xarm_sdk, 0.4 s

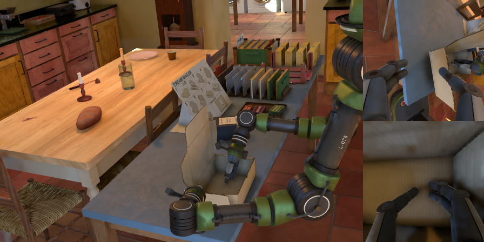R 552 -66 24, 28 11 -95, 8 -99 -9, 19, tips 0 -19 146, 12 17 146, -12 17 146. L 560 268 117, 40 -60 -69, -21 -79 57, 62, tips 0 40 145, 12 -40 146, -12 -39 146. Base. Camera 49 1240 915, 42 -81 -41, -90 -42 -11
right.set_servo_cartesian([551.8, -65.7, 23.9, -174.8, -16.7, 3.3])
right.set_gripper_position(127)
right.move_thumb(0.0, -18.6, 145.7)
right.move_index(11.5, 17.3, 146.3)
right.move_middle(-11.5, 17.3, 145.8)
left.set_servo_cartesian([560.4, 268.1, 117.3, 140.5, -26.3, 5.4])
left.set_gripper_position(421)
left.move_thumb(0.0, 40.2, 145.4)
left.move_index(11.5, -39.6, 146.4)
left.move_middle(-11.5, -39.2, 146.4)
base.move(0.0, 0.0, 0.0)

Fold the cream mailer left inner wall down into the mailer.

right.set_servo_cartesian([551.1, -67.0, 11.1, -174.4, -16.6, 3.3])
right.set_gripper_position(226)
right.move_thumb(0.0, -18.9, 145.7)
right.move_index(11.5, 17.7, 146.4)
right.move_middle(-11.5, 45.3, 151.2)
left.set_servo_cartesian([569.2, 217.5, 96.1, 135.8, -23.6, 1.5])
left.set_gripper_position(431)
left.move_thumb(0.0, 41.2, 145.4)
left.move_index(11.5, -40.1, 146.3)
left.move_middle(-11.5, -39.6, 146.3)
